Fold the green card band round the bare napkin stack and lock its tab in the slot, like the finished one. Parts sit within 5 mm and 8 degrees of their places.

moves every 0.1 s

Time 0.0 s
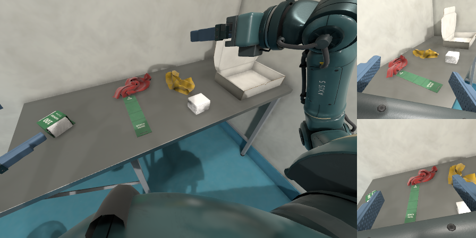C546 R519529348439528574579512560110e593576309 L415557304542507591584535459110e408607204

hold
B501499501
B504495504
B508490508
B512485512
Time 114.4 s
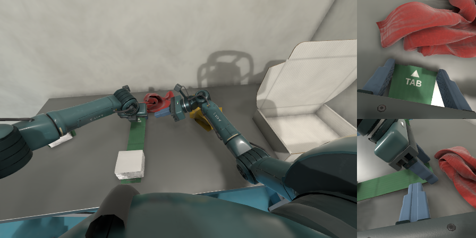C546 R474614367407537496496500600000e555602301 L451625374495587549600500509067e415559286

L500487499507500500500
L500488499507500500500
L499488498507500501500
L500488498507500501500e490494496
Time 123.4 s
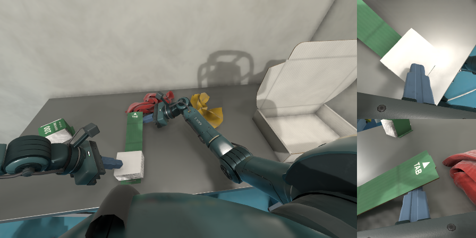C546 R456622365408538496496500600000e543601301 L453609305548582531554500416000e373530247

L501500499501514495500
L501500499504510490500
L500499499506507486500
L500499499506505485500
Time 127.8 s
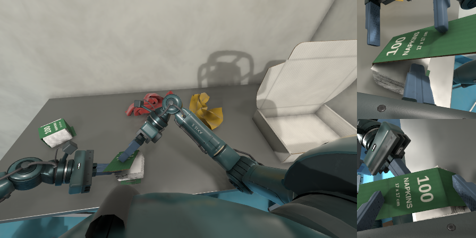C546 R457606314430553451491560579110e548605296 L453614304583548529533500406000e370557231

hold
R499500499502499500500 L500500499
hold
R500500500500500500500
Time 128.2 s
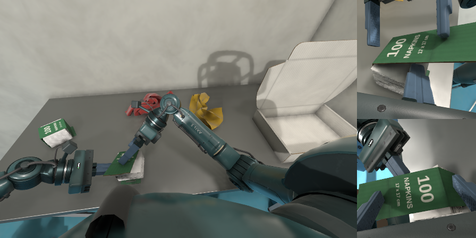C546 R457606313432556453490557582110e548605297 L453614304583548529533500406000e370557231

hold
hold
L500498500
L497495499
L483493498
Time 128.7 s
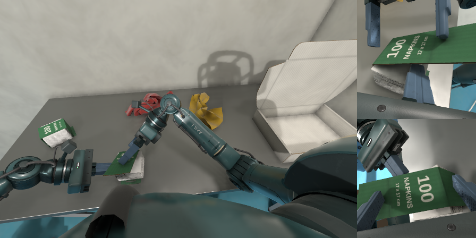C546 R457606313432556453490557582110e548605296 L453613304583548529533500406000e369556230

R500501500501500500500 L470493496
R500502499505499499500 L472489499499498501500
R500503498509498497500 L483485504498496503500
R500504498512497496500e499498502 L496486509498494505500
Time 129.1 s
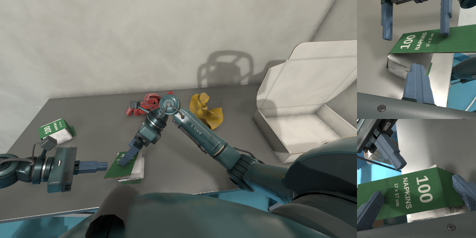C546 R457607313433560456490551585110e548605297 L442608304581551531536500407000e368552224

R500505497513497496500 L505491510497493506500
R500505497513497496500 L510493511497492506500e500485514
R501506497513498496500 L513494511498491506500e501482518
R501507497513498496500 L520498510499493505500
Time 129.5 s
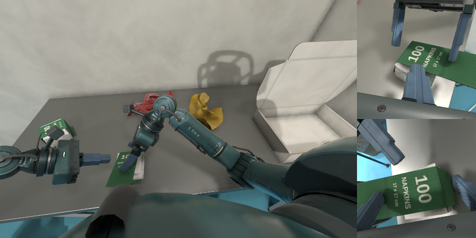C546 R457609312439572466489535593110e548604298 L446605308572558538547500411000e368546229

R500507497512498495500 L525504508499497502500
R499507499511498495500 L521512506
R500506499509498496500 L512518504
R500503499505499498500 L505519501
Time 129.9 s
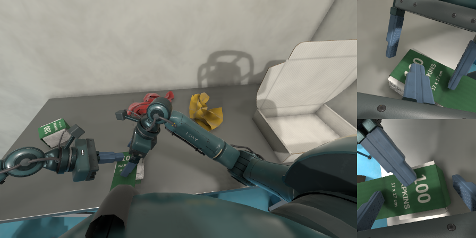C546 R457612311444579476489521597110e549603300 L453608311570560539549500413000e370545238

L501516500
R500500500 L500509501
L500504500
hold
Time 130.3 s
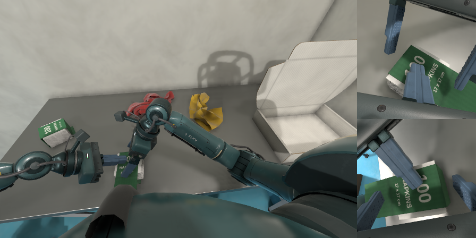C546 R457612311445580478488519598110e549603300 L454613312570559539549500413000e370548240

hold
R501503492504500500500
R501506486507500501500
R501507489508500501500
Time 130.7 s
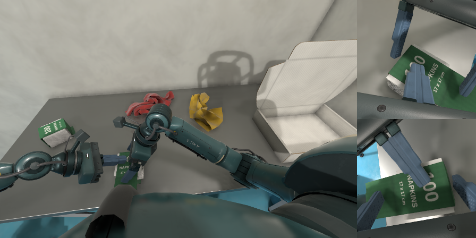C546 R457614307444581483488512599110e550604298 L454613312570559539549500413000e370548239

R500508497508499501500
R500510500508499501500
R500512500507500501500
R500513500507500500500
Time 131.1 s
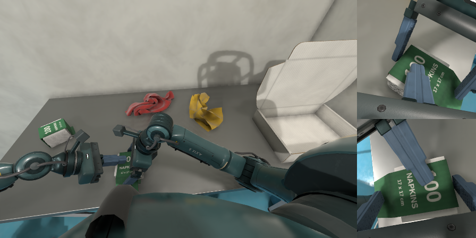C546 R457617307443582492488501599110e553605296 L454613312570559539549500413000e370548239

R500512501507500500500
R500510501506500501500 L500498500
R500509501505500501500 L500495500
R500506501503500500500 L500495500
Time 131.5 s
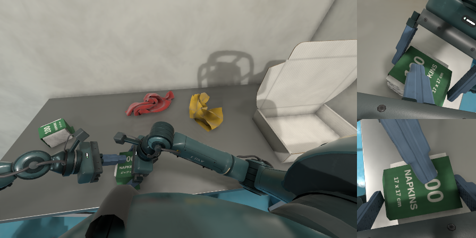C546 R457621307442581499488492599110e556606294 L454611312570560539549500413000e370547239

hold
hold
hold
R500500501500500500495 L500498500
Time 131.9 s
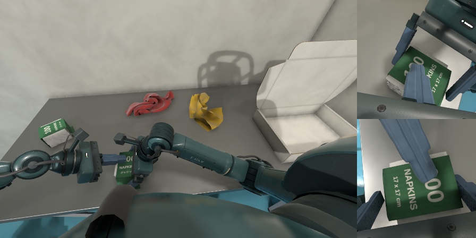C546 R457621307442582499488492599110e556606294 L454611311570560539549500413000e370547239

L499495501500499500500
R500498502496500499500e496500499 L498490505500498500500
R500497502492500499497 L497488509500497500500
R499497501 L497492507
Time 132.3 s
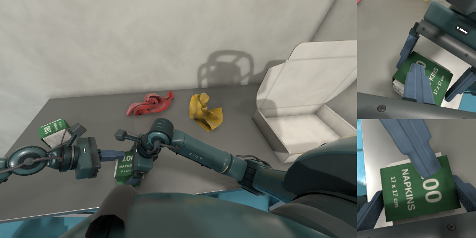C546 R457621308443582494488499599102e554606294 L453608314569560541551500414000e370545239

R499499500498500500500 L498497503500499500500
R500499500
hold
R500500500500500500497 L501501500
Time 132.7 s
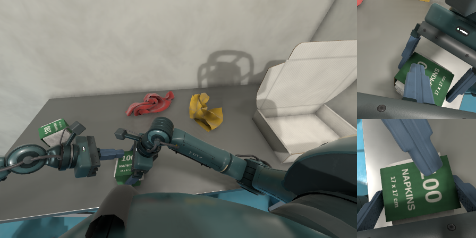C546 R457620308443582493488500599102e554606295 L453607314569560541552500414000e370544239

R500500501 L501502500
L502503500
R500500502 L501505500
R499500503501500500500 L501507500
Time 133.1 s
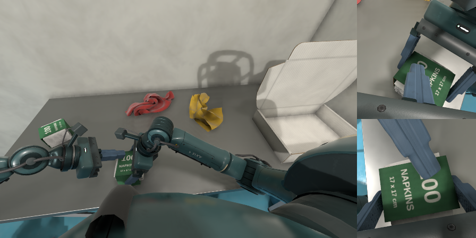C546 R457620308443582493488500599100e554606295 L454608314569560541552500414000e370545240

R499501502504500500500 L500508500
R500502500507500501500 L500509500
R501503500506500501500 L500509500
R500504500 L500508500
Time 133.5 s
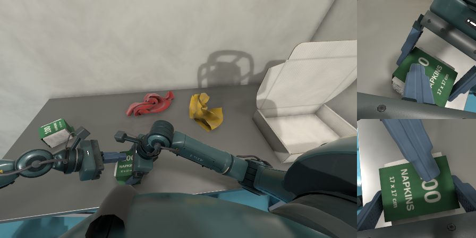C546 R457621309442582499488492599100e555606294 L454612314569560541552500414000e370547241

L500505500
hold
hold
R500501501500500500496 L499504499
R500501502 L499505499
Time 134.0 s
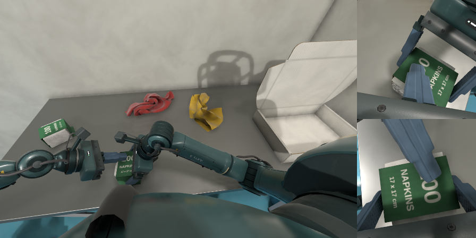C546 R457622309442582499488492599099e555606294 L454613314569559542552501414000e370548241

R500501503501500500496
R500501503500500500506
L500506500
hold
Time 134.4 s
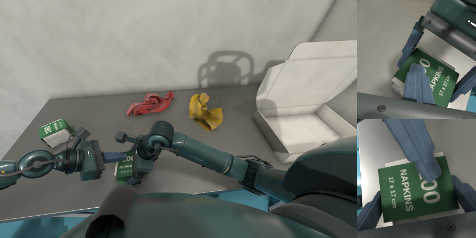C546 R457622309442582499487492599098e555606295 L454613315569559542552501414000e370548241

R500501503501501500506 L499506499
hold
hold
R500500501501501500512 L499499498
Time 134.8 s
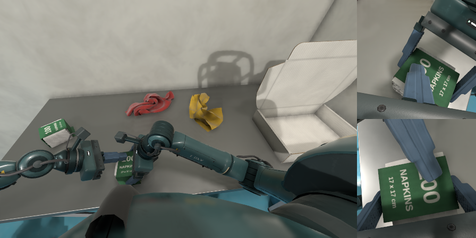C546 R457622309442582499487492599098e555606295 L454613315569559542552501414000e370548241

R500500500 L499492498
R500500498 L499486500
R500499497500500500500 L499486500
L499491500
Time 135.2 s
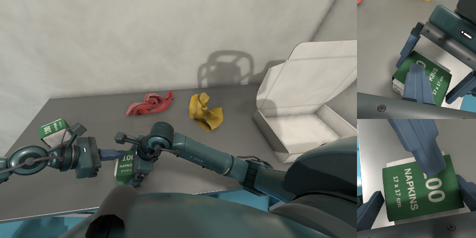C546 R457621308442582499488492599110e555607294 L453608314569560541552500414000e370545240

hold
hold
hold
R500500499500500500493 L500498500
L500496500
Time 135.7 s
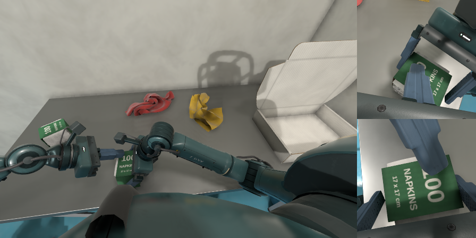C546 R457621308442582499488492599104e555607294 L453607314569560541552500414000e370544239

R500498499496500499500 L500499500
R500496501492500499500 L500503500
R500497501494500499497
R500499500498500500500
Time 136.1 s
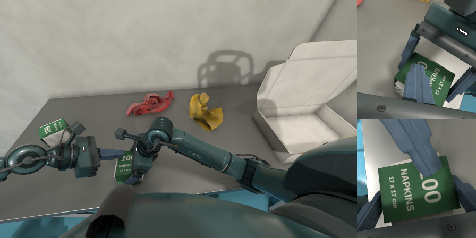C546 R457620308443582493488500599100e554606295 L453607314569560541552500414000e370545239

L500500500
R500500500
R500500501500500500497 L500501500
L501502500
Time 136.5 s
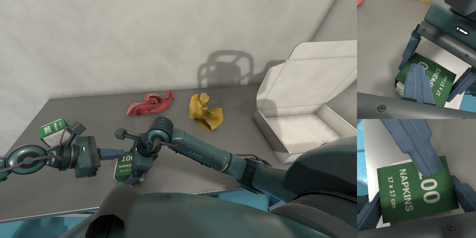C546 R457620308443582493488500599098e554606295 L453607314569560541552500414000e370545239

R500500501 L502503500
R500500502 L501504500
R500501503501500500500 L501506500
R500501502505500500500 L500508500
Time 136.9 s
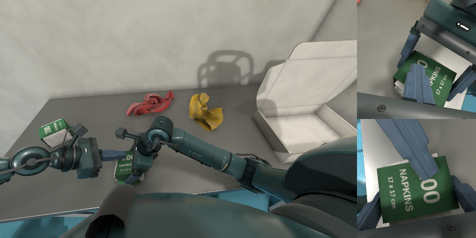C546 R457621309443582494488499599098e554606295 L454610314569560541552500414000e370545240

R500502501508500501500 L500510500
R500503500506500501500 L500510500
R500504500 L500508500
L500505500
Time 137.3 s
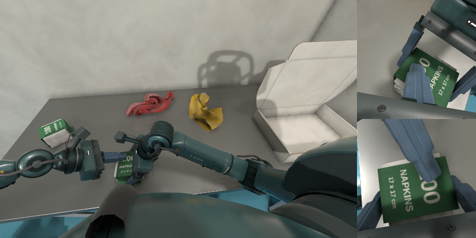C546 R457621309442582500488492599098e555606295 L454612314569559542552500414000e370548241

hold
hold
hold
R500501501500500500496 L499505499
R500501502
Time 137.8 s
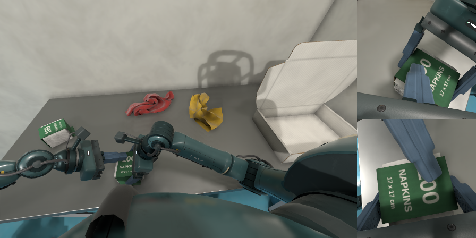C546 R457622309442582499488492599094e555606295 L454612315569559542552501414000e370548241

R500500502500500500496 L499506499
hold
R499500502500500500497
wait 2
R499500503501501500518 L498496498
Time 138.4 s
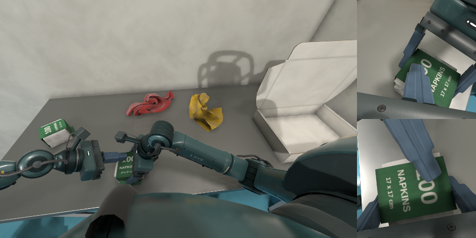C546 R457622309442582499487492599091e555606295 L454613315569559542552501415000e370548241

R499499504 L494485497498499502500e497483496
R499499502500500500500 L483477493498497503500e494476485
L471478487497496504500
R500497499 L464480484497495504500
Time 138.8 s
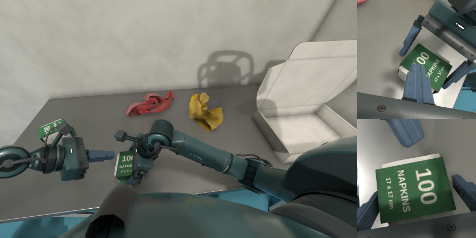C546 R457621310442582500488492599109e555606295 L445604310564564543556500417000e368541233

R500495499 L464482484497495504500
R500493500 L469484486498496504500
R500493500 L477488489498497503500
L487494494
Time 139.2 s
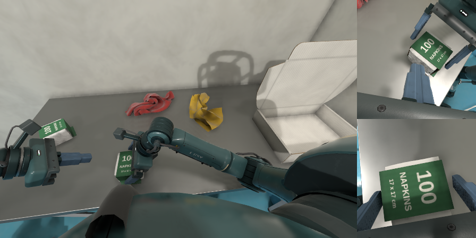C546 R457619310442582500488492599109e555605296 L434598305559568545560500420000e366538218

hold
R500500500
hold
R500498500 L500500500500500500540
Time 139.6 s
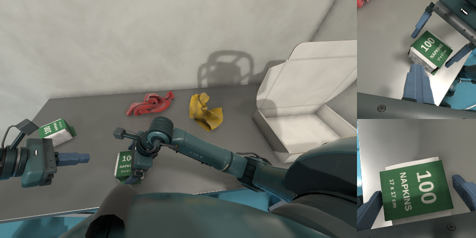C546 R457618310442582499488492599109e555605296 L433598304558568544560500420000e366538217

R504489500497500500500 L500500500500500500540
R508478500494500499500e497497506 L500500500500500500540
R513470500494501499500 L500500500500500500540
R514466501496502500500 L500500500500500500540
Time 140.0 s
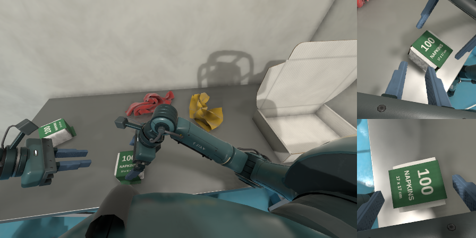C546 R461608310443582495489499599109e554604298 L433598304558568544560500420034e366538217

R514470502498503500500 L500500500500500500540
R511476502 L501500500500500500540
R506487501500501499500 L500500500500500500540
R502496500 L500500500500500500540
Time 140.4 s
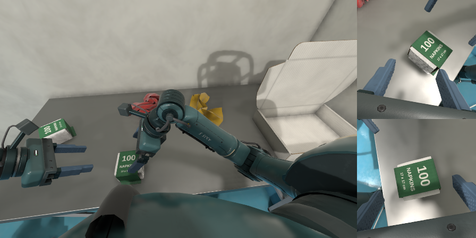C546 R465600310443582495491500600109e554601302 L433598304558568544560500420070e366538217

L500500500500500500540
L500500500500500500535
hold
hold
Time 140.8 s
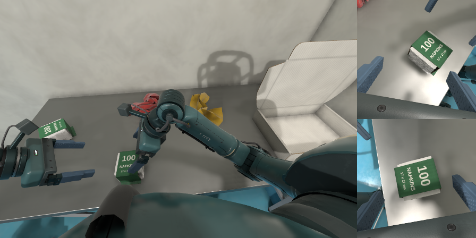C546 R465600310443582495491500600109e554601302 L433598304558568544560500420106e366538217

hold
hold
hold
hold
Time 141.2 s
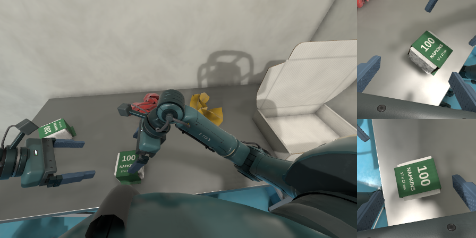C546 R465600310443582495491500600109e554601302 L433598304558568544560500420110e366538217

hold
hold
hold
hold
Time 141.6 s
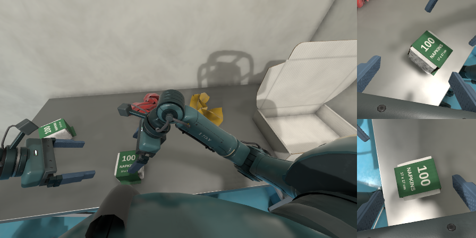C546 R465600310443582495491500600109e554601302 L433598304558568544560500420110e366538217

done
